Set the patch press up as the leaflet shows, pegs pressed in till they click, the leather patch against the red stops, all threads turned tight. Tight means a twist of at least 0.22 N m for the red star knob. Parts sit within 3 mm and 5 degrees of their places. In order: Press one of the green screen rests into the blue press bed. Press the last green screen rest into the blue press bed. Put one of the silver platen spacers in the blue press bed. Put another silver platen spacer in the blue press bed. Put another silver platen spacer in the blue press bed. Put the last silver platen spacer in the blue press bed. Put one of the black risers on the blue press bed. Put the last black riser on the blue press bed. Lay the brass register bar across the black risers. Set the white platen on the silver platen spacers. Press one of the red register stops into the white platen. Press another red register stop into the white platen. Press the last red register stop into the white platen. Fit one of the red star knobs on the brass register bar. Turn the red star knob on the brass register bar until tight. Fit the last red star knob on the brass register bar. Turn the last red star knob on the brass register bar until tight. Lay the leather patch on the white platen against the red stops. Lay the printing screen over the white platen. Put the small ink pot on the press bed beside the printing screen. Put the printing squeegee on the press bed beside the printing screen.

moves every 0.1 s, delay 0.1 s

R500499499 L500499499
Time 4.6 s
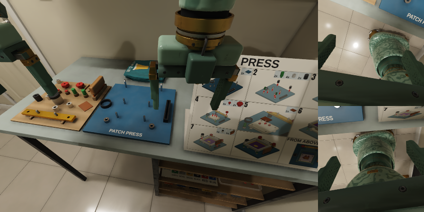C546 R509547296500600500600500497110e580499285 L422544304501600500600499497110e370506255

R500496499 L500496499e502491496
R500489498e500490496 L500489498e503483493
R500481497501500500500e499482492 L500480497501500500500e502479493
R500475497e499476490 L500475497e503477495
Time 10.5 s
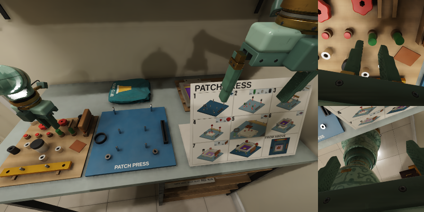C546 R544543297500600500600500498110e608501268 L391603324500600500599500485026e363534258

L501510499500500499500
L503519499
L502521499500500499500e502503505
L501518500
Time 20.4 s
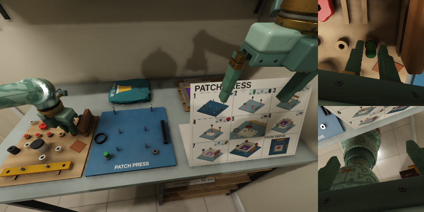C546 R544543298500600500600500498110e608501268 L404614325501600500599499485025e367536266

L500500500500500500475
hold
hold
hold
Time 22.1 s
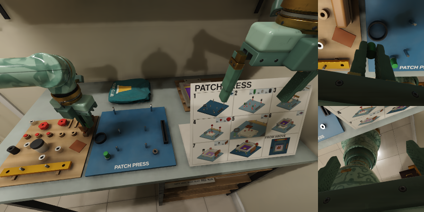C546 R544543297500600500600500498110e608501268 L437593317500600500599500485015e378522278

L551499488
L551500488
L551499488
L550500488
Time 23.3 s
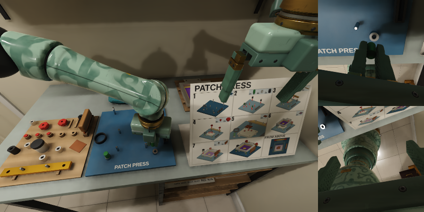C546 R544544298500600500600500498110e608501268 L492604303500600499599500485015e425521303

L501512499
hold
hold
hold
L500501500
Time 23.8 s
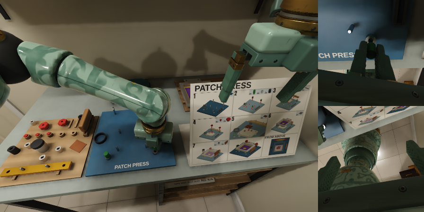C546 R544544298500600500600500498110e608501268 L493607303501600499599499486015e425523303

L500503500
L500505499
L500505499
L500505499
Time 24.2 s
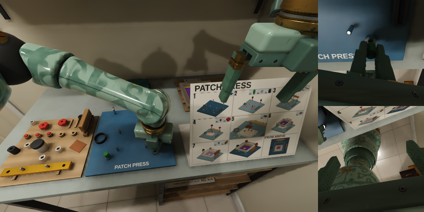C546 R544544298500600500600500498110e608501268 L493609303501600499599499486015e426525304

L500505499
L499505499
L499505500
L500505500
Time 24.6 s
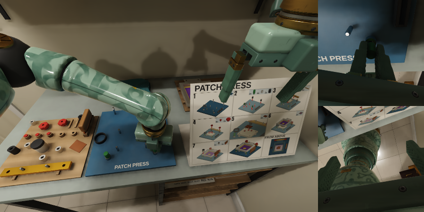C546 R544544298500600500600500498110e608501268 L493611303501600499599499486015e426526304

L500506500
L500507499
L500508499
L500509499499500500500
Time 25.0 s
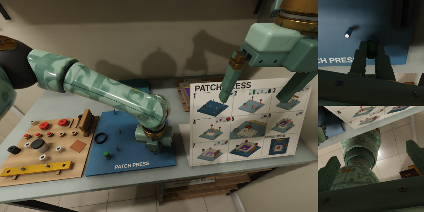C546 R544544298500600500600500498110e608501268 L493613303500600500599500486015e426527304

L500509499
L500508499
hold
L500506499
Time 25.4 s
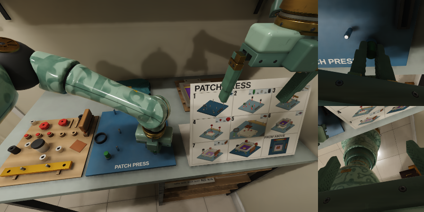C546 R544544298500600500600500498110e608501269 L493613303500600499599500486015e427528304

L500504499
L500501499
L500499499
hold
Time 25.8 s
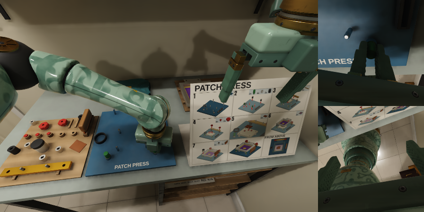C546 R544544298500600500600500498110e608501268 L492613303500600499599500486015e426527304

L500498499
hold
hold
L500498499500500500510
hold
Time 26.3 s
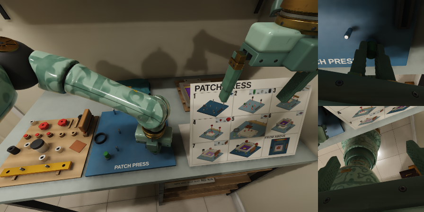C546 R544543298500600500600500498110e608501268 L492613303500600499599499486025e426527304

hold
hold
L500496500
L500484500
L497472500
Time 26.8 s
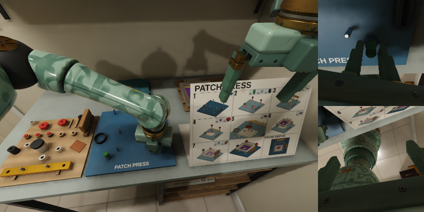C546 R544544298500600500600500498110e608501268 L493611302500600499599499486025e426525303

L486467503
L473470506
L460481509
L451492511500500501506
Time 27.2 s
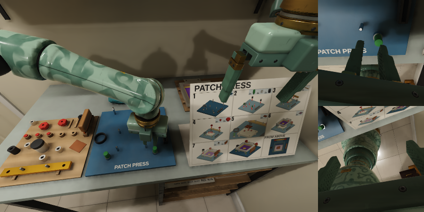C546 R544544298500600500600500498110e608501268 L484599305501600499599499485025e414517299

L446497512500500501500
L446499512
L446500513
L446501513
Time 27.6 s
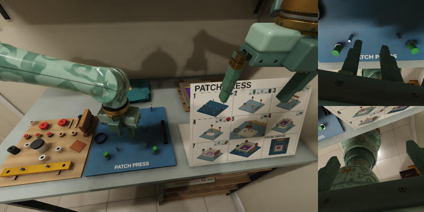C546 R544544298500600500600500498110e608501268 L462597310501600499599499485031e393519290

L446500513
L445500512
L445501512
L446501512
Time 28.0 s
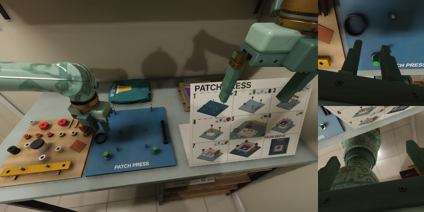C546 R544544298500600500600500498110e608501268 L439597316501600499599499485031e377524278

L446501513
L446500513
L446500512
L446500512
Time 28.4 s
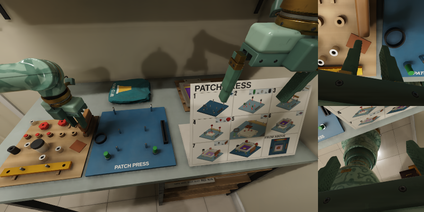C546 R544544298500600500600500498110e608501268 L416597322501600500599499485031e368528267

L446500512
L446500513
L446501513
L446501512
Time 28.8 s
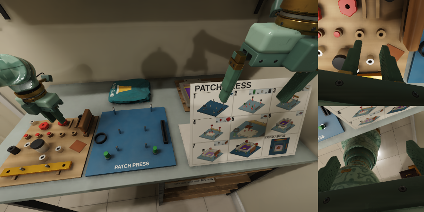C546 R544544298500600500600500498110e608501268 L393597328502600500599498485031e365532261

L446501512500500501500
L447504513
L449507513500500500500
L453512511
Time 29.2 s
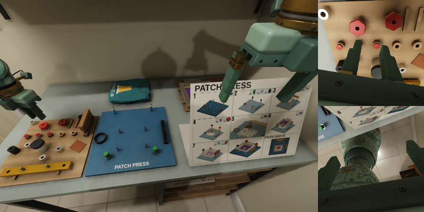C546 R544544298500600500600500498110e608501268 L370599334502600500599498485031e365534262

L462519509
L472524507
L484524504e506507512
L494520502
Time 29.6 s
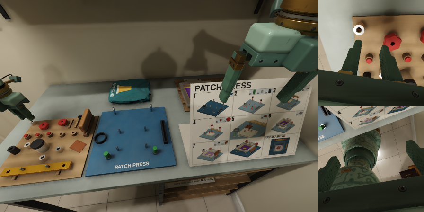C546 R544544298500600500600500498110e608501268 L355607337503600500599497485031e368538268

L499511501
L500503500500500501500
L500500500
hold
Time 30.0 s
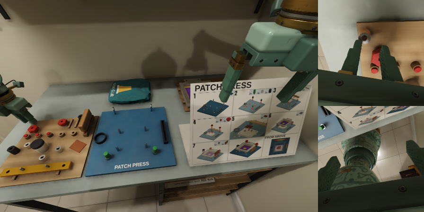C546 R544543297500600500600500498110e608501268 L354611337502600500599498485031e369538269

L499501501
L494504505500500501500
L491507508
L494510506
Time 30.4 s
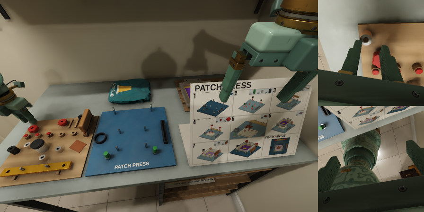C546 R544543297500600500600500498110e608501268 L352613339501600500599499485031e371540272

L498511502
L499508500
L500505500
hold
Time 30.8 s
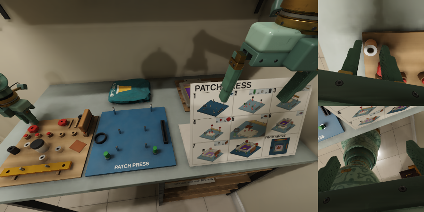C546 R544543297500600500600500498110e608501268 L351617340501600500599499485031e372542274

hold
L500499499500500500484
hold
hold
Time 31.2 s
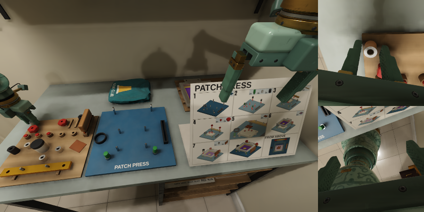C546 R544543297500600500600500498110e608501268 L351617340501600500599499485019e372542274

hold
hold
L500492500500500500494
L500479500
L504466499
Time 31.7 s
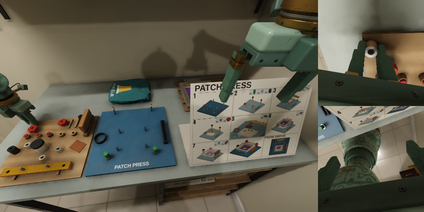C546 R544543297500600500600500498110e608501268 L351615340501600500599499485019e371541273

L510458498
L524462496500500500500
L539473494e492483485
L549484493500500500500
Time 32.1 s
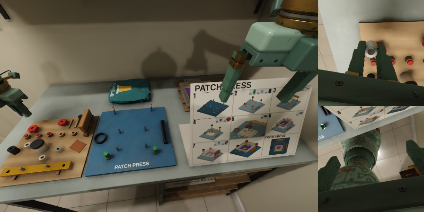C546 R544543297500600500600500498110e608501268 L359599339500600501599500485019e368533267

L553492493
L554497492
L554499492
L554499492
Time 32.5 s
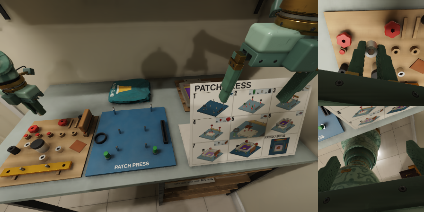C546 R544544298500600500600500498110e608501268 L381596336499600500599501485019e367531265

L555500492e507493511
L555500492e509491513
L555500493e511491515
L555500492e513492517
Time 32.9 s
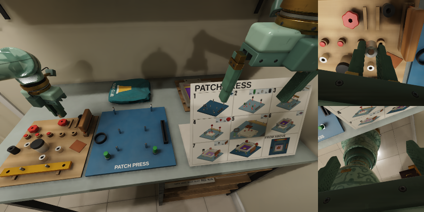C546 R544543297500600500600500498110e608501268 L404595332499600500599500485019e371527270

L554500492e516492520
L554500492e519492522
L554501493e522491523
L553502493
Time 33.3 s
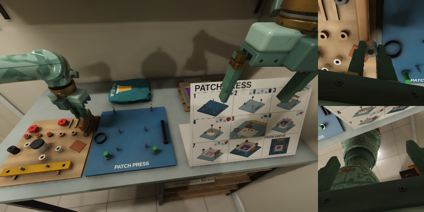C546 R544543297500600500600500498110e608500268 L427596329499600499599500485019e379523280

L553505492
L547509493
L540514494
L528517496
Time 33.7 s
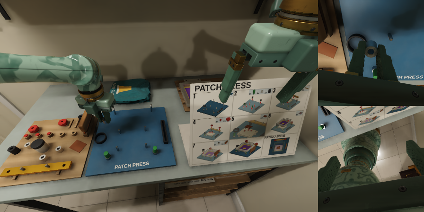C546 R544544298500600500600500498110e608501268 L448599326499600499599501485019e391523290

L515518497
L505514499
hold
hold
